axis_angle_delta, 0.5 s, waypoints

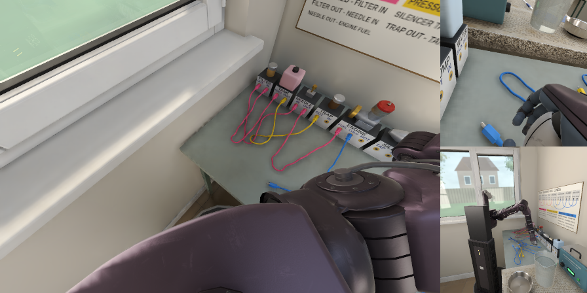R 48 -569 40, 17 -36 -92, -98 -10 -14, 10, tips 14 23 90, 15 55 91, 5 36 62, -9 34 55, -18 34 49. Base. Head -19 62. Camera 110 -25 521, 44 -15 -88, -33 -94 0

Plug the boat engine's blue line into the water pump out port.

position: 0.0 -1.7 -2.7; rotation: -0.17 0.80 -0.57 8.7; gripper: 0.8; thumb: 0.1 0.0 0.0; index: 0.0 -0.1 0.0; middle: 0.0 0.0 0.1; ring: 0.1 0.0 0.0; little: 0.1 -0.1 0.0
base: 0.0 0.0 0.0
head: 0.1 0.0
